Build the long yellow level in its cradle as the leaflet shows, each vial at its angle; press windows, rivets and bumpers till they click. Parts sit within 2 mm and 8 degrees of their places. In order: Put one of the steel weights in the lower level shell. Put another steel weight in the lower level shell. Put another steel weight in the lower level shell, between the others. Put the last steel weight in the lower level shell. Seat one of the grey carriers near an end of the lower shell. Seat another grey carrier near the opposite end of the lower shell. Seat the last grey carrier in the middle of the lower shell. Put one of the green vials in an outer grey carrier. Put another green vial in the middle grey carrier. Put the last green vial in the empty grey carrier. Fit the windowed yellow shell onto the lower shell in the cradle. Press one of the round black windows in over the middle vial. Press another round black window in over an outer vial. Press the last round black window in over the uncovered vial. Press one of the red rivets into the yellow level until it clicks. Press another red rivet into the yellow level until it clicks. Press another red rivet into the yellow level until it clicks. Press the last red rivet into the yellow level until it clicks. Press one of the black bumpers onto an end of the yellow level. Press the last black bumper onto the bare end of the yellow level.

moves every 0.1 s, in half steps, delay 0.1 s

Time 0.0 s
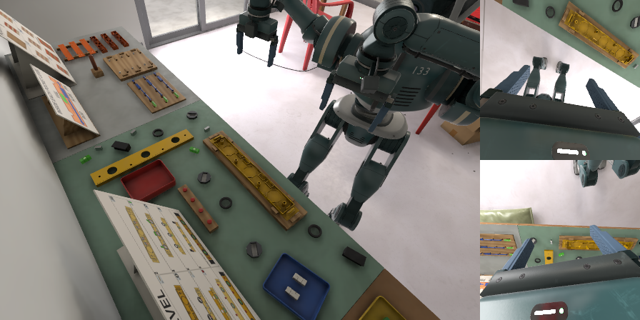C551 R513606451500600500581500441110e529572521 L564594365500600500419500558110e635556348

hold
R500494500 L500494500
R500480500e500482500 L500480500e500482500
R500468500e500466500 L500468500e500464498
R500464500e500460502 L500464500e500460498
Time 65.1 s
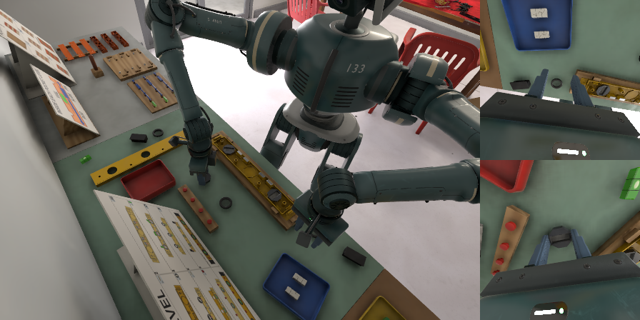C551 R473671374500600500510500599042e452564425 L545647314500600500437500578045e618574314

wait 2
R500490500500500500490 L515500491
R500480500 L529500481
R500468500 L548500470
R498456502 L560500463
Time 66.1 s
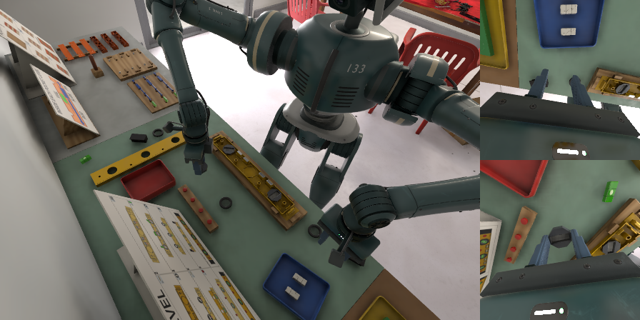C551 R468654377500600500510501599041e451558440 L560647305500600500437499578045e632576315

R446466533
R465480520
R482490509
hold
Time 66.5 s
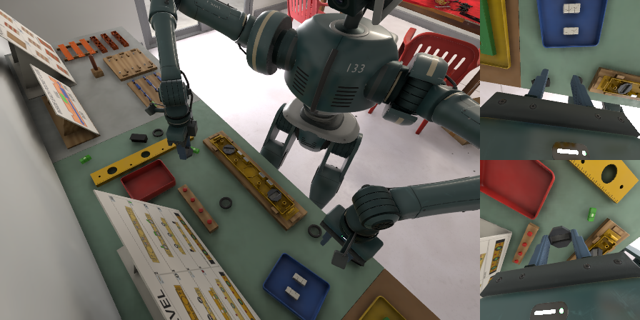C551 R458647383500600500510500600041e450559450 L560647305500600500437500578045e632576315

hold
hold
R500500500
R496498504
R492496508500502500500
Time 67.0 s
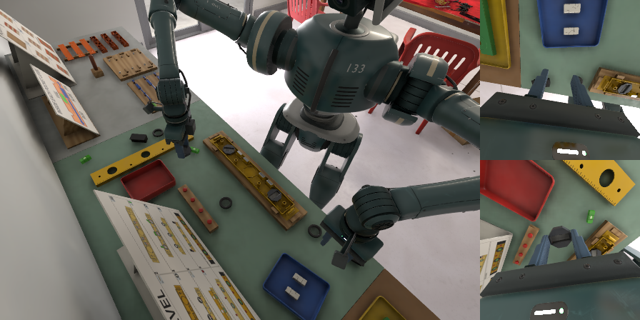C551 R458647383500600500510500600041e450559451 L560647305500600500437500578045e632576315

R487494511500504500500
R483492517500504500500
R477490523500504500500e503498526
R475488527502504500500e505494528
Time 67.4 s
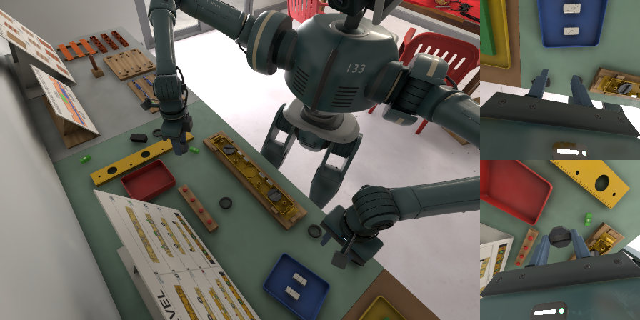C551 R455646387500600500512500599041e450559456 L560647305500600500437500578045e632575315

R472486531500506500500e506498534
R472488535500508502500e506502540
R472488537502508502500e506504542
R474488541502506500500e508504542
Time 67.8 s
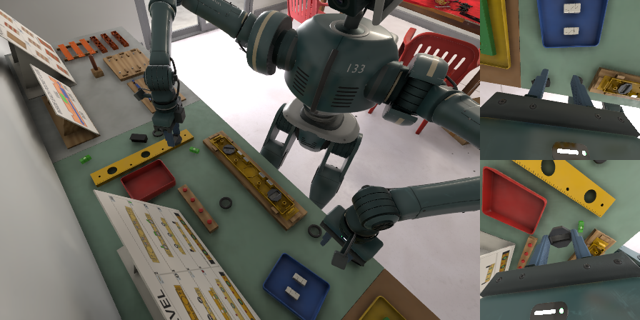C551 R448643394499600500518500598041e451560465 L560647305500600500437500578045e632576315

R478492543500506500500e508510544
R482494543500506500500e508512546
R486498543502506500500e510512547
R490502542
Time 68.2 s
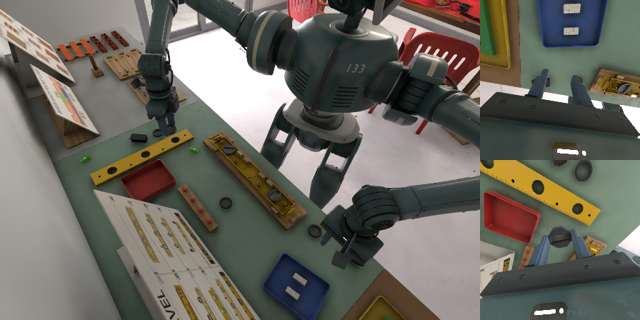C551 R444641403500600500522500597041e453562475 L560647305500600500437500578045e632576315

R498508540500502502500e508532546
R508514534500500500500e501558548
R515518525502496500500e494584540 Le498490502
R517516511502494500500e491594526
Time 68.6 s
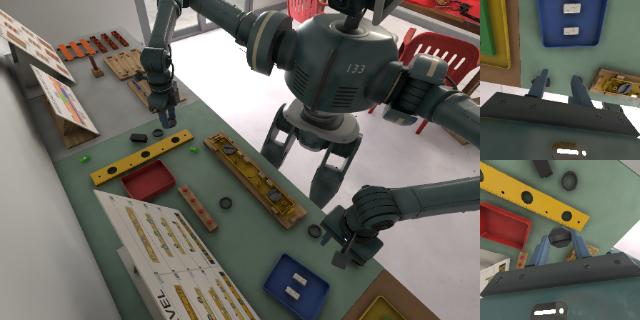C551 R444643412500600500523500597041e454575485 L560647305500600500437500578045e632575315

R518514503500492500500e493586514
R518512497500492500500e494568504
R520512493500490500500e492546496
R522512491500488500500e494538492
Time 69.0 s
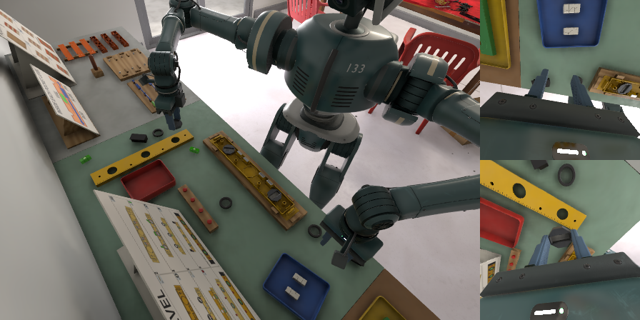C551 R448646412500600500517500598041e452590487 L560647305500600500437500578045e632574315

R527510487500486500500e493538488
R531510482500482500500e489534477
R531508476500480500500e487526473
R533506474500478500500e488524469
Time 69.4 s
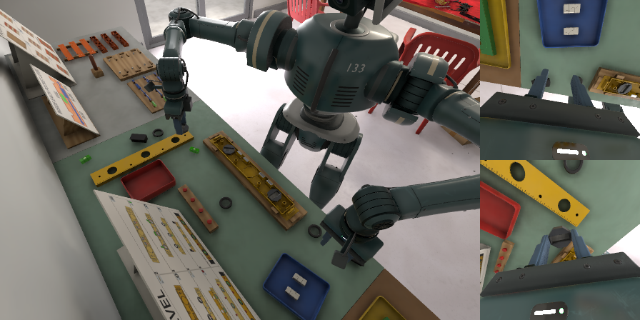C551 R455649409500600501505499600041e450597482 L560647305500600500437500578045e632574315

R536504472500476500500e488524465
R536500470500474500500e486516461
R536498470498474500500e488510459
R534496472498472500500e490508461
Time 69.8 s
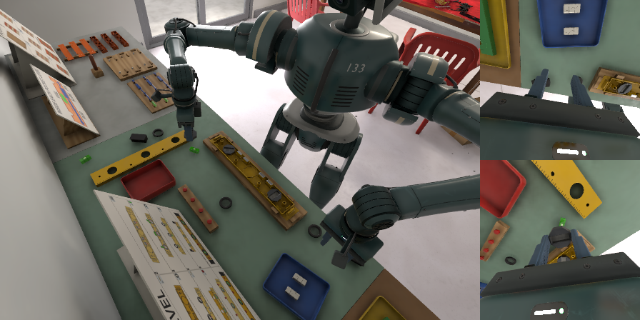C551 R462650402500600501486499599041e447601474 L560647305500600500437500578045e632574315

R532494472500472500500e488500459
R529490474500472500500e488492461
R527490475500474500500e490490463
R525490479500474500500e492488468
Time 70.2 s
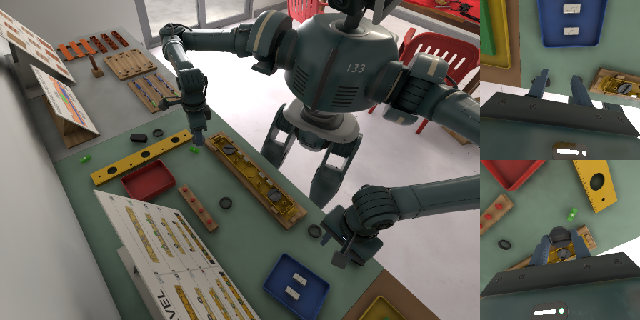C551 R469648396500600500465499594041e445600465 L560647305500600500437500578045e632574315

R521488481500476500500e494486470
R519488483498478500500e495484476
R515490487498480500500e497484480
R511490489500484500500e497486482
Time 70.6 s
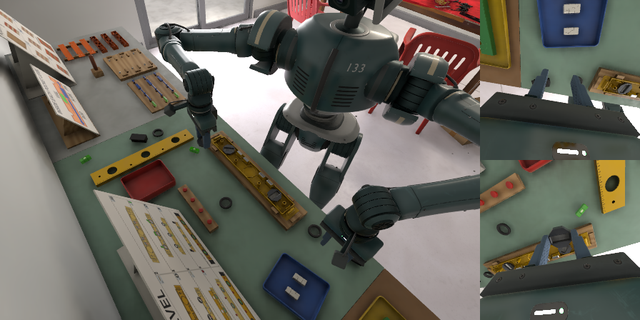C551 R474646392500600500449500586041e444597459 L560647305500600500437500578045e632574315

R509490490500486498500e499484484
R506492492500488500500e499488488
R504494496500490500500e498488494
R504494496500492500500
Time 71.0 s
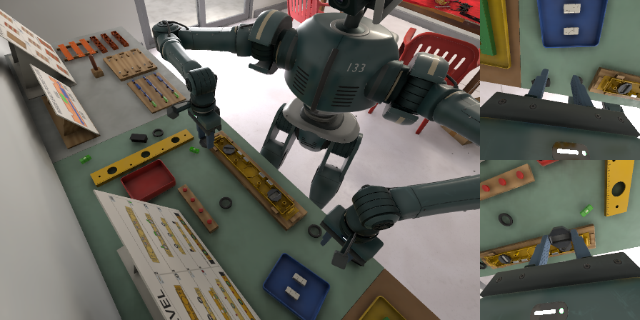C551 R476644390500600500440500580041e443594457 L560647305500600500437500578045e632574315

hold
hold
hold
R514506495
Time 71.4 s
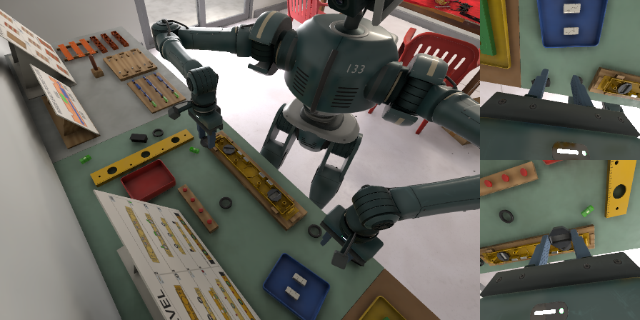C551 R476643389500600500438500579041e443594456 L560647305500600500437500578045e632574315

R535512490
R557518483500498500500
R577526478
R592534473
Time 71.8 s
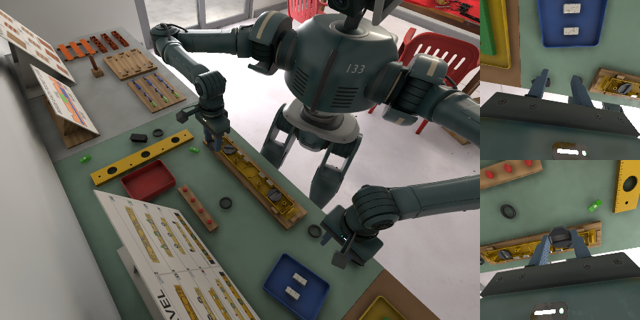C551 R485646386500600500438500578041e443596445 L560647305500600500437500578045e632574315

R596538471500500498500e515522403
R590540473e523520405
R577542478
R551540487
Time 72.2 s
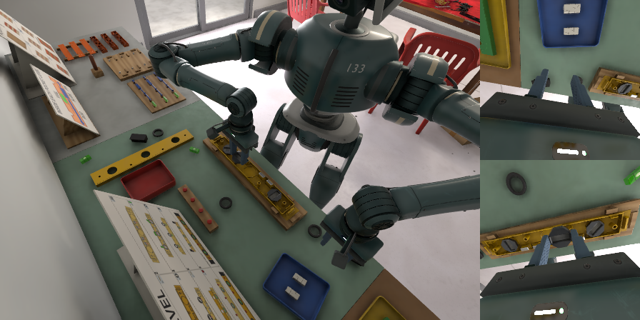C551 R505655380499600500438499578041e448602424 L560647305500600500437500578045e632574315

R526532491
R510518497
hold
hold
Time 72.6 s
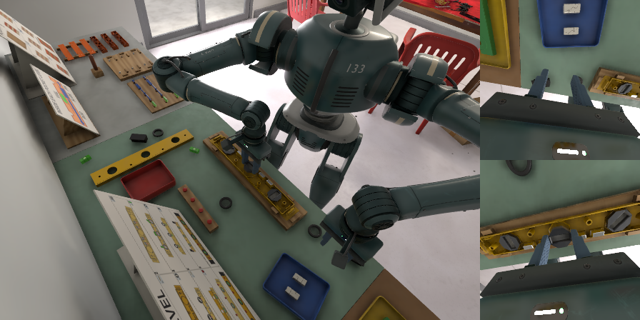C551 R511661378500600500438500578041e450605421 L560647305500600500437500578045e632574315

hold
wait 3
R500506500502502500500
R500512500
R500516500502500498500
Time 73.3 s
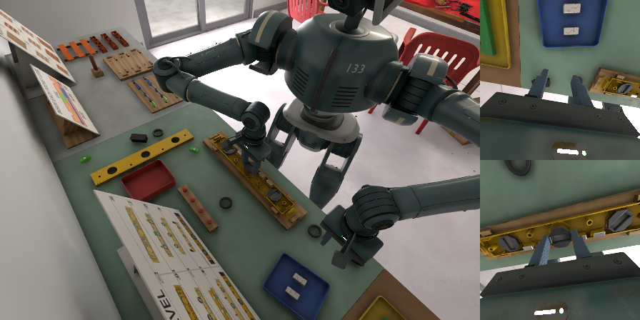C551 R511662379500600501438499579041e450605421 L560647305500600500437500578045e632574315

R500516500
R500514500
R500512498
R500510498
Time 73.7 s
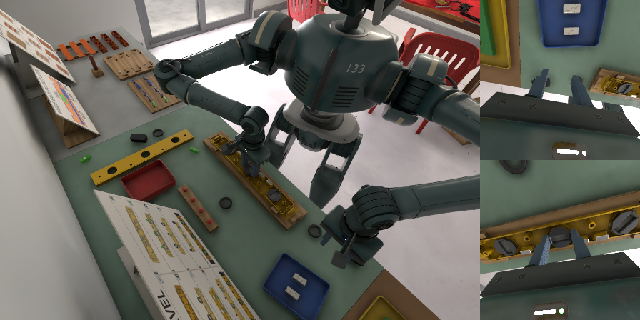C551 R511666378500600502438499579041e450607421 L560647305500600500437500578045e632574315

R500508500
hold
hold
R500500500
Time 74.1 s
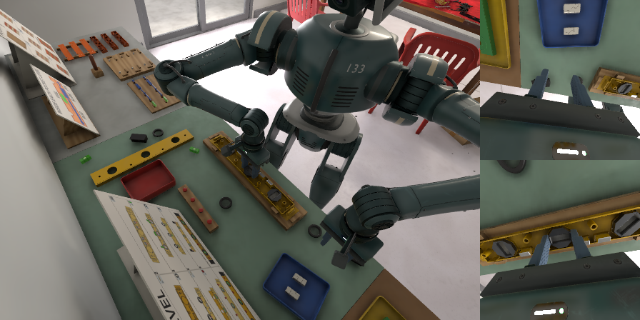C551 R511667379500600502438499579041e450608421 L560647305500600500437500578045e632574315

hold
R500500500500500500510
R500500500500500500504
hold
hold
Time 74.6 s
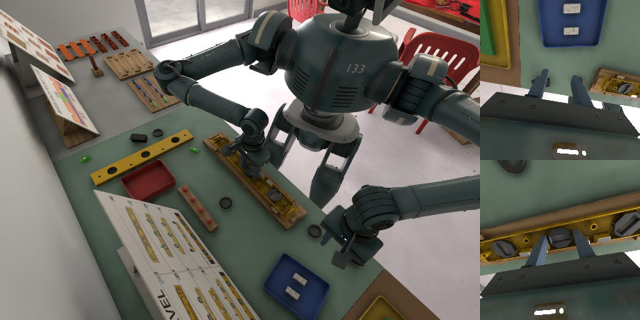C551 R511667379500600502438499579045e450608421 L560647305500600500437500578045e632574315

hold
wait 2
R500490500
R500480500
R500468500
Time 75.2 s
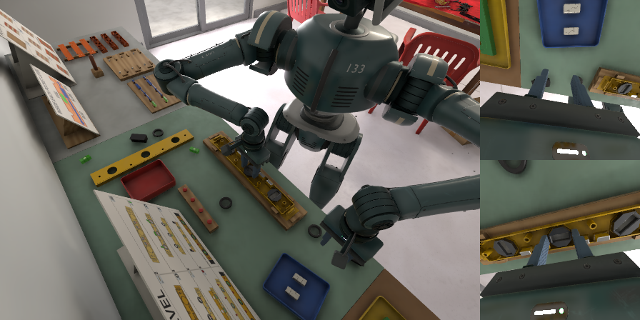C551 R511664378500600502438499579045e450607421 L560647305500600500437500578045e632574315

R494460500500502500500
R466460492498516502500
R435464483496530500478
R409476475496540500500
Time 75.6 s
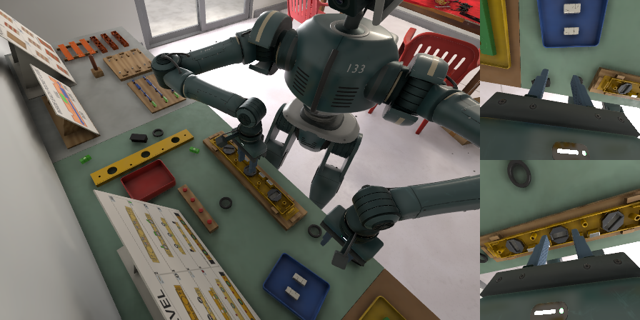C551 R503656377500600500448501585042e447602426 L560647305500600500437500578045e632574315

R391488472494546500500
R385496470494548498500
R383500470494548498500
R384502468494548498500e494490538
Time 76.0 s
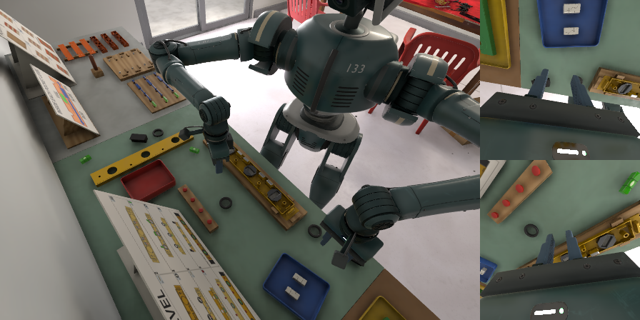C551 R478654370501600495482505598023e444600440 L560647305500600500437500578045e632574315

R386502468494548498500
R384502462494548498500
R386504456494548496500
R391502446492548496500
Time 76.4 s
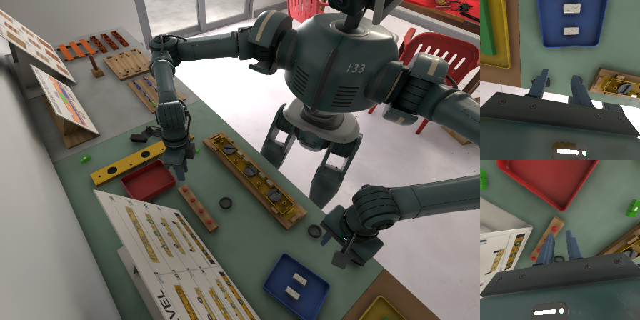C551 R452655363501600490519509598023e444599442 L560647305500600500437500578045e632574315

R397502439492548496500
R410502425494548496500
R421502412494546494500
R435510408494544494500
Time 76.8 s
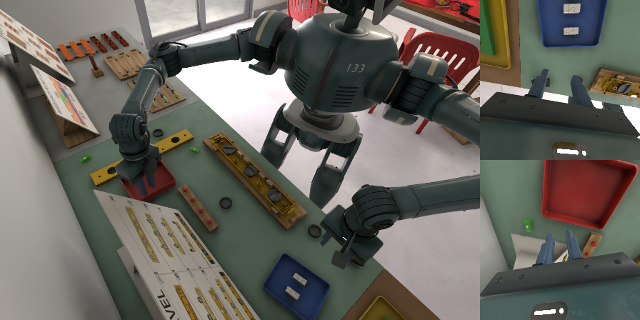C551 R431655347502599485553512584023e447601428 L560647305500600500437500578045e632574315

R448522415494540496500
R467530440494530498500
R486534467496518498500
R497526486498508500500
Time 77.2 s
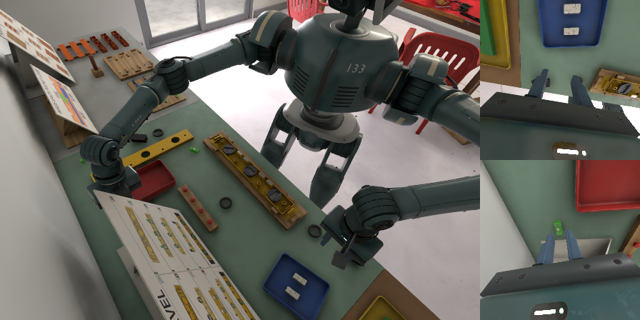C551 R423661335501598482572512569023e453603413 L560647305500600500437500578045e632574315

hold
hold
hold
hold
R500500500
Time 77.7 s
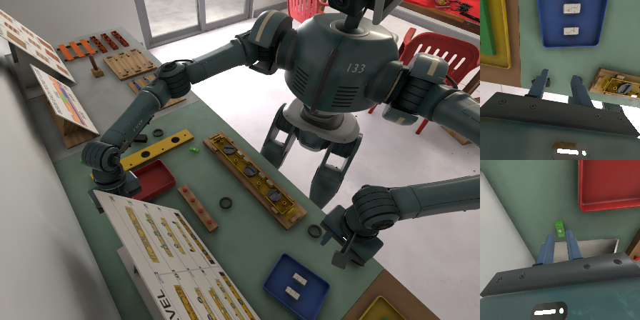C551 R423662334500598481572513568023e454604412 L560647305500600500437500578045e632574315

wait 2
R500510496
R500520494
R502526494500500498500
R500530494
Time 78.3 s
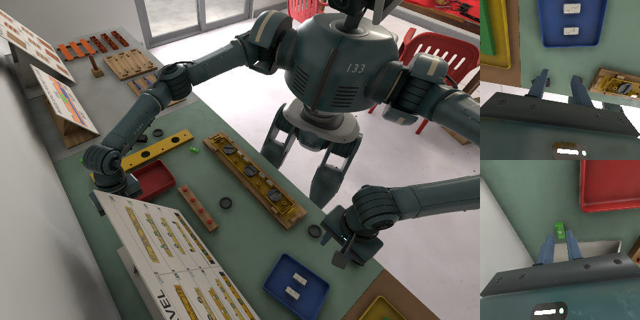C551 R423666333501598482572512568023e455605411 L560647305500600500437500578045e632574315

R500524494
R500516498
R500508498
hold
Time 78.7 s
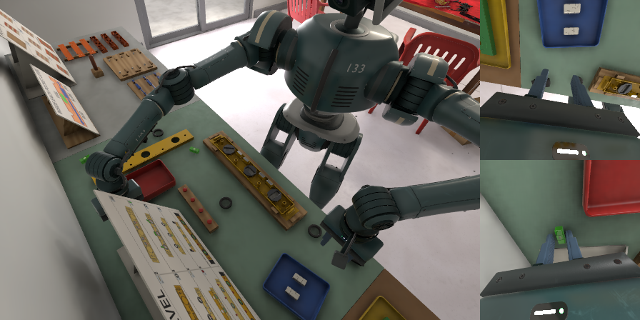C551 R423670333501598482572512568023e456607409 L560647305500600500437500578045e632574315

hold
R500498500500500500485
hold
hold
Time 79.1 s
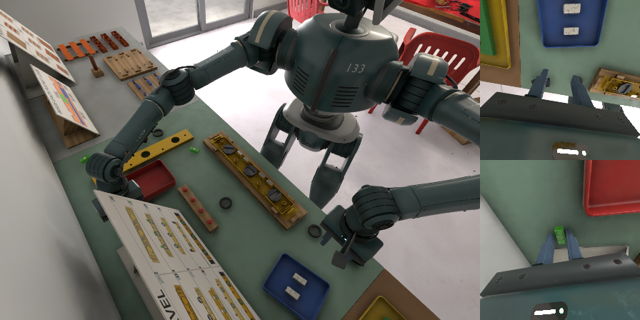C551 R423669332501598482572512568015e457607409 L560647305500600500437500578045e632574315

hold
hold
hold
R500492502
R500480502
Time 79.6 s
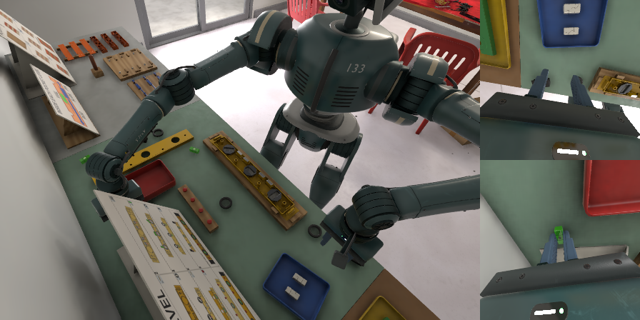C551 R423669333501598481572512568013e456606409 L560647305500600500437500578045e632574315

R500466500
R502456502500498500500
R515442513502488502500
R533434526504474502500
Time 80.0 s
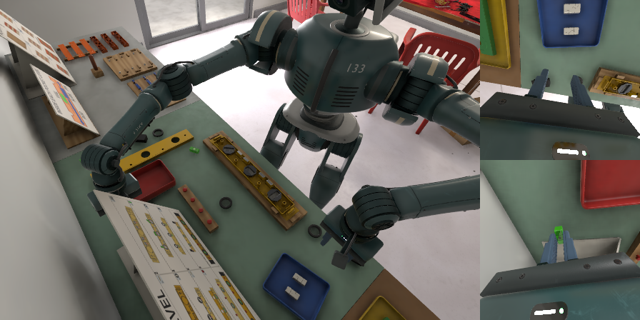C551 R425659333501598482569512571013e454602412 L560647305500600500437500578045e632574315

R558450547504464502500
R579474564504460502500
R597490567504458500500e472492573
R607498556504456498500
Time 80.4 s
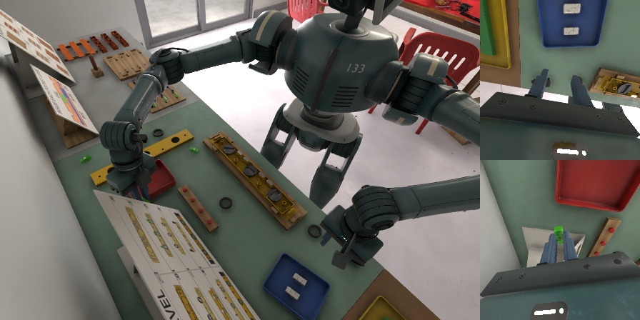C551 R441652345504599485546512588013e447599428 L560647305500600500437500578045e632574315

R616502542504456498500
R618502532504456498500
R619502524502456500500
R621502516502456498500
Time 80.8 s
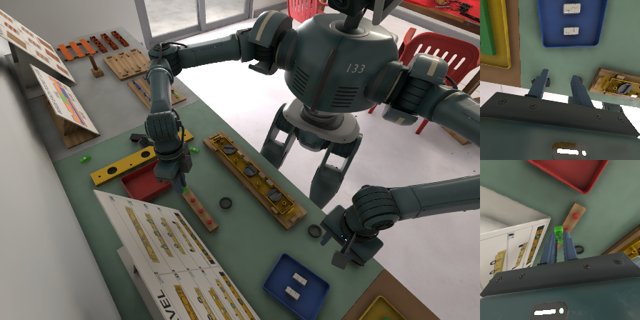C551 R466652352508599489515510598013e446600431 L560647305500600500437500578045e632574315

R624502510502456498500
R624502508502456498500
R620500508500456496500
R622500508500456496500
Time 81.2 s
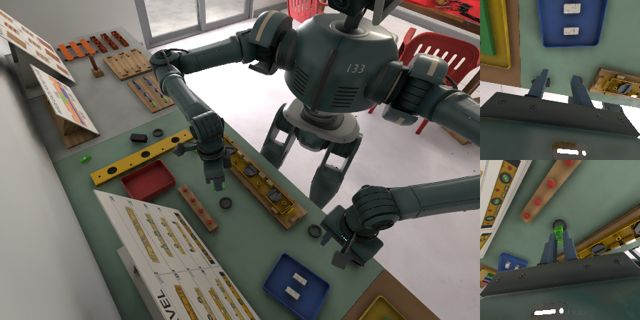C551 R493652354512599493481509598013e449602422 L560647305500600500437500578045e632574315

R620504506498456496500
R618506506498456496500
R612514506498460496500e539508436
R602522505498462496500
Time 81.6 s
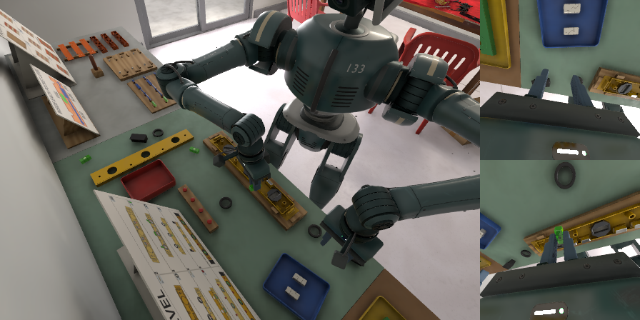C551 R519654355516599497450510586013e457604408 L560647305500600500437500578045e632574315

R568528504498472496500
R536532502498484498500
R512522501498494498500
R504508500500498498500
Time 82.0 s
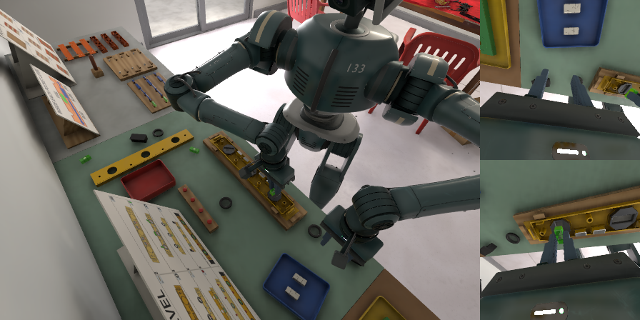C551 R529660356518598499439512578013e461608403 L560647305500600500437500578045e632574315

hold
hold
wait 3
R498506498502502500500
R498512498
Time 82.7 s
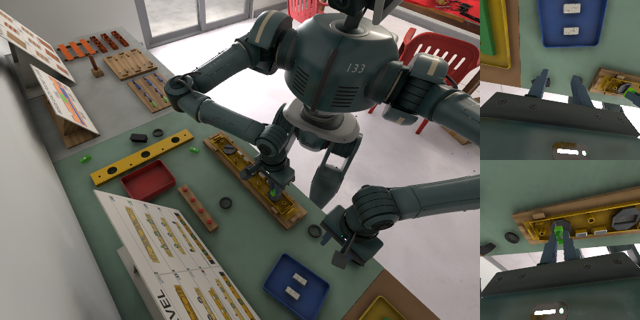C551 R529660356518598499439512578013e461608403 L560647305500600500437500578045e632574315

R498512498
R498510500
R500512500
R500512500
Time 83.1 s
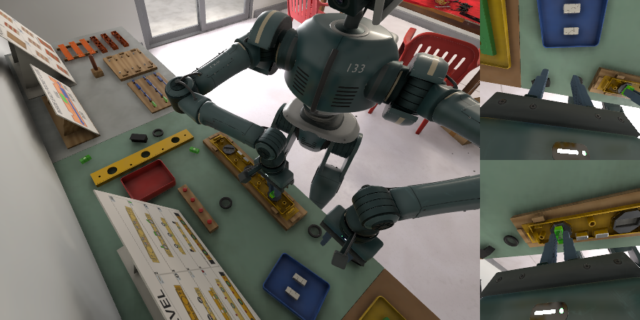C551 R529663355518598500439511578013e461609403 L560647305500600500437500578045e632574315

R500510500
R500508500
hold
hold
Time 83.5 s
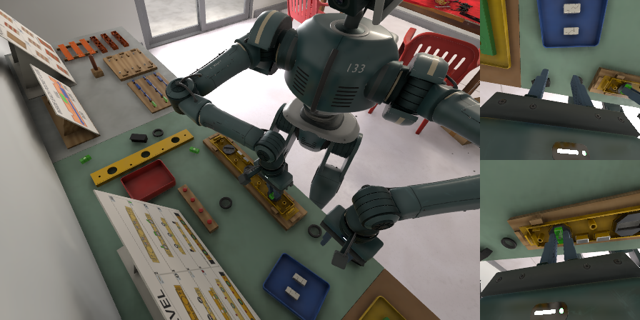C551 R529665355518598500439511578013e462610403 L560647305500600500437500578045e632574315

R500500500
hold
R500500500500500500510
R500500500500500500505
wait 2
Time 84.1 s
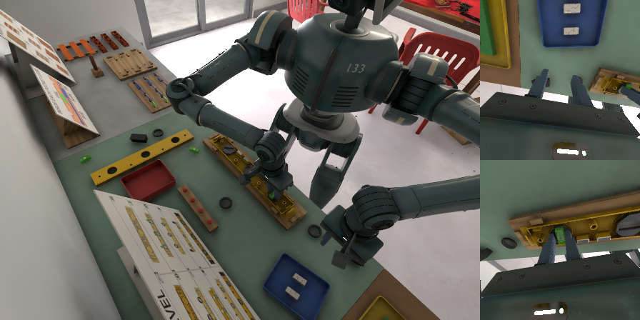C551 R529665355518598500439511578018e462610403 L560647305500600500437500578045e632574315

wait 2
R500492500
R500480500
R500468500
R496460502500498500500
